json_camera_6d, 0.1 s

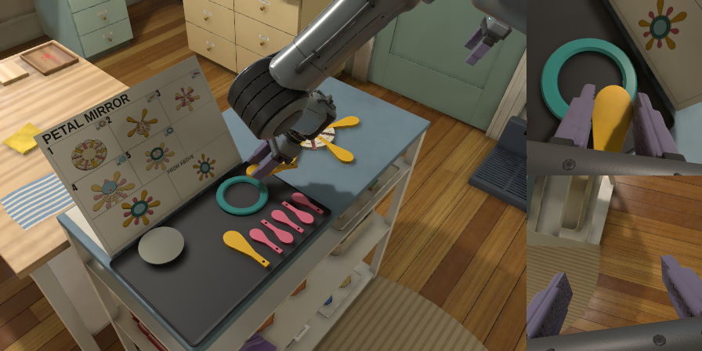R 638 -378 1338, -36 60 71, 30 -65 70, 94. L -17 -20 1070, -66 62 43, -20 -70 68, 41. Base. Camera 813, 0 -71 -71
{"right": {"position": [0.638, -0.378, 1.338], "rotation": [-0.884, -0.463, -0.058, 0.296, -0.652, 0.698], "gripper": 0.094}, "left": {"position": [-0.017, -0.020, 1.070], "rotation": [-0.726, -0.362, -0.585, -0.203, -0.700, 0.685], "gripper": 0.041}, "base": [0.000, 0.000, 0.000]}

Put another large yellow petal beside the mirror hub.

{"right": {"position": [0.638, -0.378, 1.338], "rotation": [-0.884, -0.464, -0.059, 0.295, -0.651, 0.699], "gripper": 0.094}, "left": {"position": [0.014, -0.051, 1.102], "rotation": [-0.744, -0.410, -0.528, -0.111, -0.703, 0.703], "gripper": 0.033}, "base": [0.000, 0.000, 0.000]}
